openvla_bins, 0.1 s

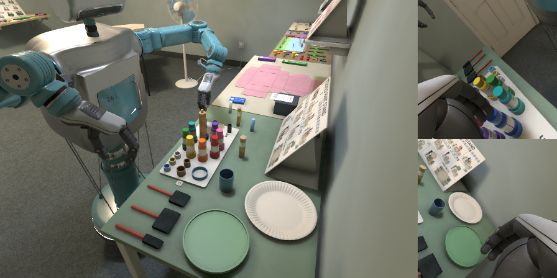R -208 35 527, 1 80 61, 100 4 -6, 41, tips 15 19 124, 21 75 126, 4 75 125. L -15 -149 1026, 2 80 60, 38 -56 73, 40, tips 15 -19 125, 21 -74 126, 4 -74 126. Base. Camera 1419, -1 -79 -61

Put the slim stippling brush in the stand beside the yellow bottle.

128 128 128 128 128 128 109 128 128 128 128 128 128 128 128 128 141 121 134 129 119 120 107 128 128 128 128 128 128 128 128 128 128 128 128
